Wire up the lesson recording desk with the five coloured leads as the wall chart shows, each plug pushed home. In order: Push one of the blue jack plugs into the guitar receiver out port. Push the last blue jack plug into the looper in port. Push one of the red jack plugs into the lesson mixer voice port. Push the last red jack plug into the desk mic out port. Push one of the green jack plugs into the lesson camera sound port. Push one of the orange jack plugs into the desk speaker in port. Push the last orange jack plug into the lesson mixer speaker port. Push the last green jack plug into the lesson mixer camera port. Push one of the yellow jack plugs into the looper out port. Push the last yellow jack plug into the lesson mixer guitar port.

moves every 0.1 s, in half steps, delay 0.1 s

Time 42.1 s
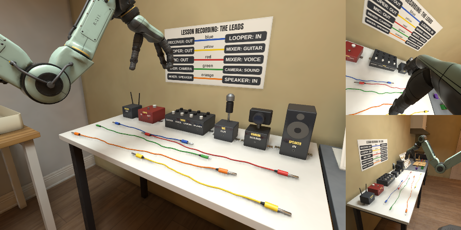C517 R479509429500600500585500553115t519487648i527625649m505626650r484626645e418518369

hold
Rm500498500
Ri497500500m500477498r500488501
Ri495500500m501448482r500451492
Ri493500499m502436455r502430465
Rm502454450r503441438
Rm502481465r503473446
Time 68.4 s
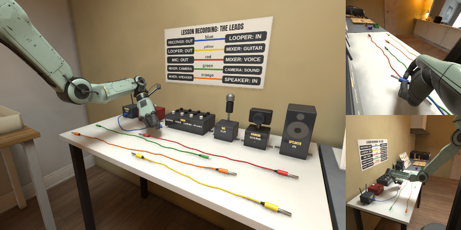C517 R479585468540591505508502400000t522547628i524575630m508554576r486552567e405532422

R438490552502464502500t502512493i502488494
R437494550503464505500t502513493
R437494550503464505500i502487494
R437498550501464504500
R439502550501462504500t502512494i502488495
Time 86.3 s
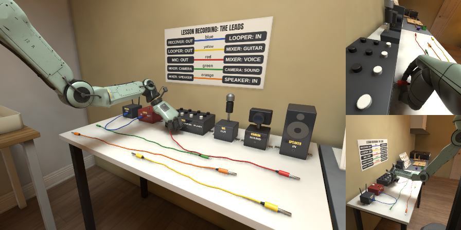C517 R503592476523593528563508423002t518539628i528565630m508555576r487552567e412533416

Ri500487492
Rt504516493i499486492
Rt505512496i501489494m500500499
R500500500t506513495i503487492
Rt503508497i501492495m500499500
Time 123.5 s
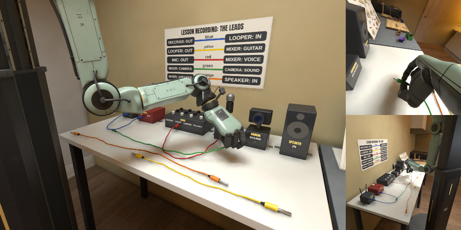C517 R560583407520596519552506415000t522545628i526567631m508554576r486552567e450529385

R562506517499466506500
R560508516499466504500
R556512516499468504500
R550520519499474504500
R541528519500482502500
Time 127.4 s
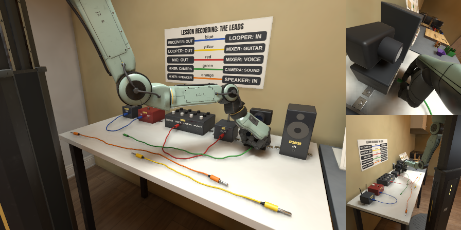C517 R584591423508596528584509446000t522545628i526568631m508554576r486552567e471525391

R501498504500510500500t503518489i502481487
R499498504500518498500
R499498504500522498500t504519489
R500500502500520500500
R502500500500512500500
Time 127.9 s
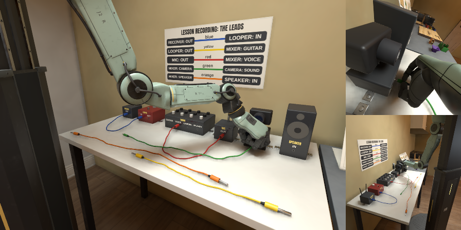C517 R583591423513595527575509434000t521545628i525567631m508554576r486552567e471524393

hold
R506500503
R507500507
R510498510
R512500510
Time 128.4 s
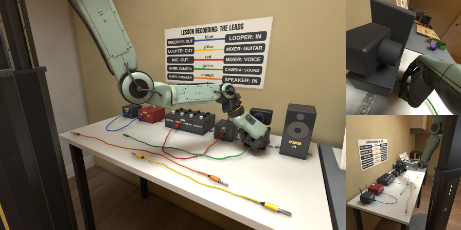C517 R584592424513595527573509433000t521545628i525568631m508554576r486552567e472524394

R512500512
R512498514500502500500
R514498515
R515498517
R513498517
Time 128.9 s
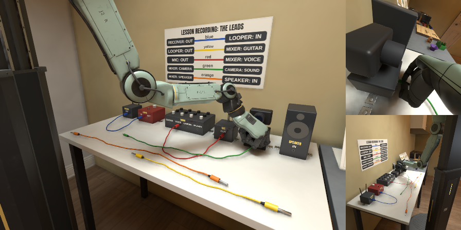C517 R585592425513595527573509432000t519545628i525568631m508554576r486552567e474523395

hold
hold
hold
hold
R504498501t503510495i502490494
R499498496t500499500i500499500
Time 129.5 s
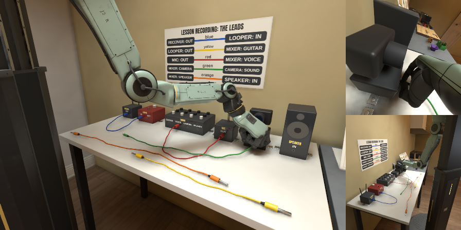C517 R585592426513595527573509432000t519545628i525568631m508554576r486552567e474523395

R499500496i500501500
R499498496
R497488495t500499500i500501500
R493474491t500499500i500502500
R483462481500506500500t500495500i499505500m500500501r500500501
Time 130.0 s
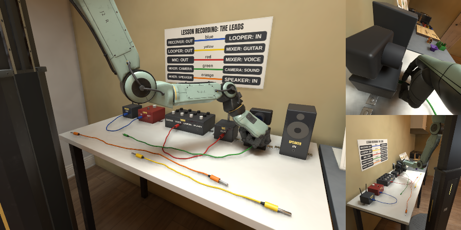C517 R585589425513595527573509432000t519544628i525569631m508554576r486552567e472524394

R471458471500512498500t501491500i498508499m500499506r500498505
R456470460501520496500t502489502i498510499m500499507r500499506
R443486452501528496500t502488502i498510499m500500507r500499506
R438496449501532496500t502493501i499507500m500500507r500499506
R438500449499534494500t501497499m500499506r500499505
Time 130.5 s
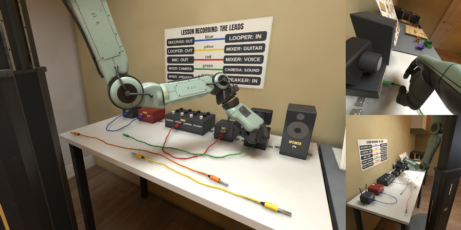C517 R574581414521595524560507420019t521530630i523582630m508554584r486550574e459528388

R438504449499534494500r500498505
R436506446499534496500m500499502
R436508446499534496500
R438512449499534494500
R438514449497534495500
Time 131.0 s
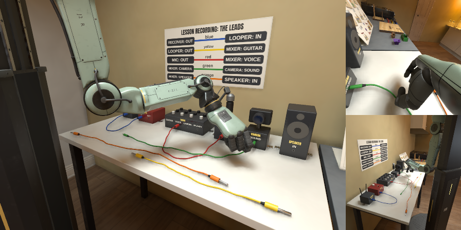C517 R558582401532593516534505406020t522529629i523584630m508552589r486548580e447530384

R438516449497534495500
R440518449497534495500
R440520449497534495500
R449518455497528495500
R457516464496524497500
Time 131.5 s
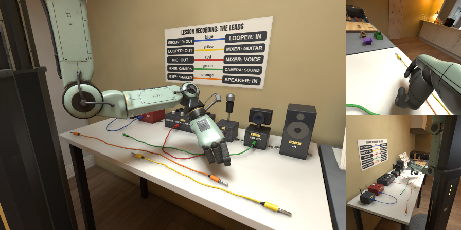C517 R540587385541591501500501400020t522529629i523584630m508552589r486548580e434530378

R470512475498518500500
R481510482498512500500
R490506490
hold
hold
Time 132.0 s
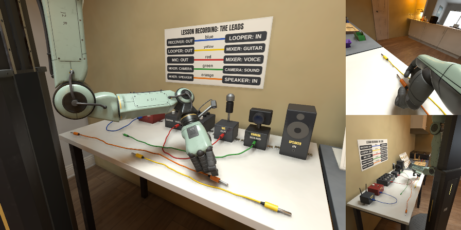C517 R534589379542591495488500401020t522529629i523584630m508552589r486548580e432530377

hold
hold
R499506496500506500500t500503500i500497500
R498512489500512500500t500505500i500495500
R499522484500516500500
R497530481500518500500i500495500
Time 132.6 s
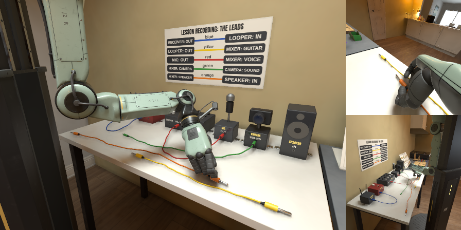C517 R534592377542591492480500402014t522533629i523580630m508552589r486548580e434530378

R496532487500512500500i500495500
R499528496t500501500i501495500
R500516500500502500500t500502500i501495500
Rt500503500i500495500
Rt500504500i500495500
